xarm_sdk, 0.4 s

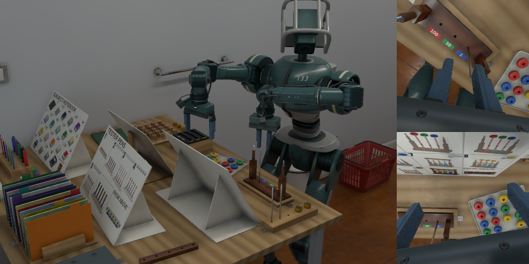R 592 -96 267, -1 0 -100, 0 -100 0, 110. L 416 79 203, 0 0 -100, 24 -97 0, 26. Base. Camera 1906 1060 994, -69 -61 -38, -66 75 -1
right.set_servo_cartesian([592.1, -95.9, 266.7, -179.9, 0.3, 0.0])
right.set_gripper_position(850)
left.set_servo_cartesian([415.8, 78.7, 202.6, 179.9, -0.1, 14.0])
left.set_gripper_position(202)
base.move(0.0, 0.0, 0.0)

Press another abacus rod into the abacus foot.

right.set_servo_cartesian([592.3, -96.0, 266.5, -179.9, 0.3, 0.0])
left.set_servo_cartesian([480.0, 154.9, 210.4, 180.7, -0.6, 14.1])
